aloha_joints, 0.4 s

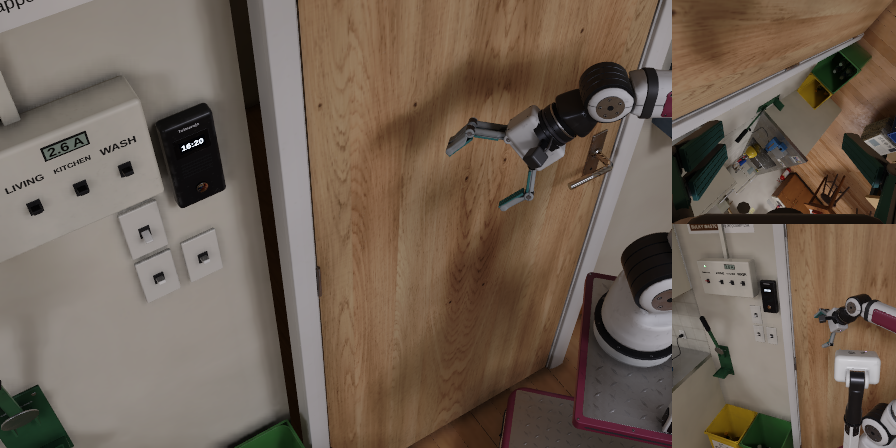R joints -18 -32 -8 121 1 45 107, 564 57 1404, 69 21 -70, -73 22 -65, 120. Torso joints 481. Camera 520 1027 2448, 18 -61 -77, -97 -25 -3
[-0.312, -0.555, -0.137, 2.106, 0.025, 0.793, 1.865, 1.00, 0.481]

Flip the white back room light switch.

[-0.254, -0.383, 0.078, 2.111, -0.181, 0.623, 1.903, 1.00, 0.481]
